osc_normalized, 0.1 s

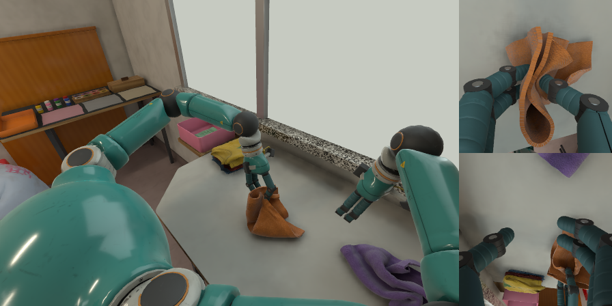R 581 -263 134, 7 33 -94, -99 -9 -10, 49, tips 0 -33 145, 12 32 146, -12 33 146. L 485 -53 81, 0 -30 -95, 0 -95 30, 4, tips 0 11 144, 12 -10 146, -12 -11 145. Base. Camera 105 -405 598, 50 66 -56, 77 -64 -8

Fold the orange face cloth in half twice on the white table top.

[0.000, 0.000, 0.000, 0.000, 0.000, 0.000, 0.22, 0.000, 0.000, 0.000, 0.000, 0.000, 0.000, 0.000, 0.000, 0.000, 0.005, 0.045, -0.037, -0.046, 0.005, 0.001, 0.99, 0.000, 0.000, 0.000, 0.000, 0.000, 0.000, 0.000, 0.000, 0.000, 0.000, 0.000, 0.000]
